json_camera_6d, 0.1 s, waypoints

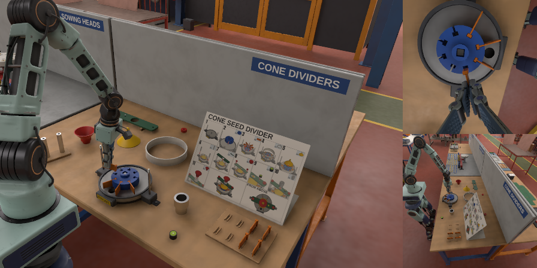R -357 109 1251, -18 83 53, -21 50 -84, 2. Base. Camera 1714, 5 -86 -52
{"arm": {"position": [-0.357, 0.109, 1.251], "rotation": [0.959, 0.269, -0.085, -0.213, 0.497, -0.841], "gripper": 0.002}, "base": [0.000, 0.000, 0.000]}

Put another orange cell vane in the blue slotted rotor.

{"arm": {"position": [-0.357, 0.114, 1.253], "rotation": [0.961, 0.266, -0.074, -0.202, 0.496, -0.844], "gripper": 0.000}, "base": [0.000, 0.000, 0.000]}
